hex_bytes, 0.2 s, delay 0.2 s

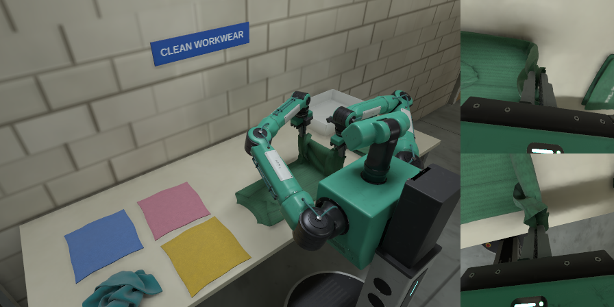R 471 822 1118, 14 98 10, 81 -18 56, 3. L 329 826 1310, 15 98 10, 81 -18 56, 8. Base. Camera 1025, -3 58 81, 100 5 0

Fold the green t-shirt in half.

7FE6C17697C47FB7F0F838036CB7637BF802800F3A800800800
